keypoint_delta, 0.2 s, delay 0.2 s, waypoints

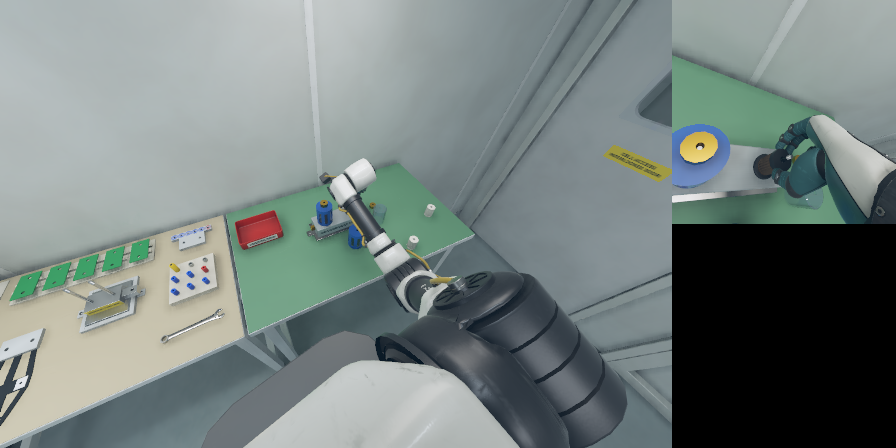R 56 584 604, 1 100 0, 2 0 100, 25, tips 13 28 124, 25 67 125, 6 68 125, -10 40 60, -21 40 54. Base. Head -34 50. Camera 701, 0 77 64, 100 0 0

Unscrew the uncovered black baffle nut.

R501500500523500523474500477t504506499i498495499m501497499r500501497l500501497 B500500500 E501500
